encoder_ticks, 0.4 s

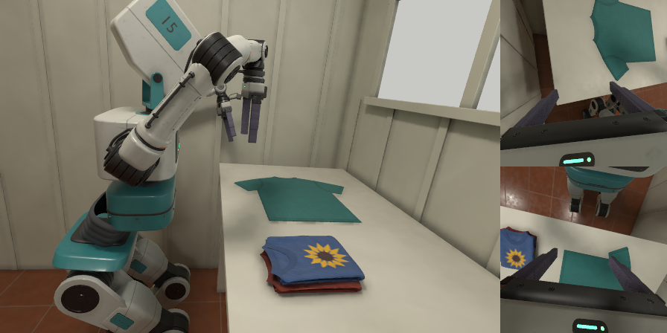R joints 143 12 -105 81 -38 97 -115, 372 -21 269, 0 0 -100, 0 100 0, 128. L joints 20 106 -7 89 129 -90 0, 392 471 161, 25 -39 -89, -5 -92 39, 128. Torso joints 204. Base. Camera 187 -900 434, 21 93 -29, 98 -20 9
3681,2179,852,2964,1612,3157,742,128,2279,3249,1973,3063,3512,1026,2051,128,204,0,0,2048

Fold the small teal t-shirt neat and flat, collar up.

3682,2178,853,2962,1612,3158,742,128,2478,3113,1802,3116,3498,1034,1984,128,204,0,0,2048
